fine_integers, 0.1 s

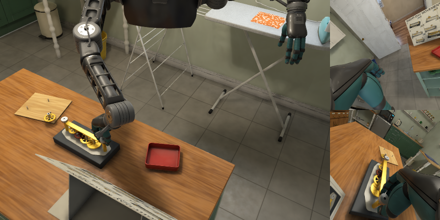R 603 -179 104, 0 1 -100, -69 -72 -1, 28, tips 15 26 125, 23 69 126, 6 69 125, -10 40 66. L 381 467 377, 0 0 -100, -100 0 0, 96, tips 15 12 123, 21 -106 124, 4 -106 125, -13 -107 122. Base. Camera 1291 45 906, -73 0 -68, -3 100 3
60341,-17950,10396,-29065,11749,-29,2818,1462,2551,12480,2343,6872,12563,605,6866,12514,-988,4023,6556,38142,46714,37739,-22211,22204,24,9600,1503,1198,12309,2111,-10565,12424,399,-10618,12530,-1255,-10689,12155,0,0,0

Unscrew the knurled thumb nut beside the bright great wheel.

60358,-18051,10396,-27081,15800,-44,1726,1540,3099,12475,2344,6272,12563,605,6366,12514,-986,4023,6566,38136,46709,37743,-22212,22208,5,9600,1501,1197,12309,2112,-10565,12424,399,-10618,12530,-1256,-10689,12155,-12,-22,-1
